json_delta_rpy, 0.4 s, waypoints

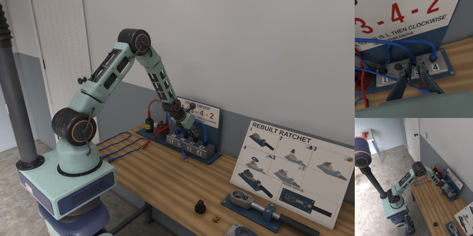R 672 -17 116, 66 0 -75, 0 -100 0, 14. Base. Camera -338 -742 737, 70 59 -40, 65 -76 1

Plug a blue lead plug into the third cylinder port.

{"arm": {"position": {"x": -1.7, "y": 0.9, "z": -22.3}, "rotation": {"roll": 0.1, "pitch": 1.4, "yaw": 0.0}, "grip": 0.00}, "base": {"forward": -0.1, "left": -0.1, "turn_left": 0.0}}
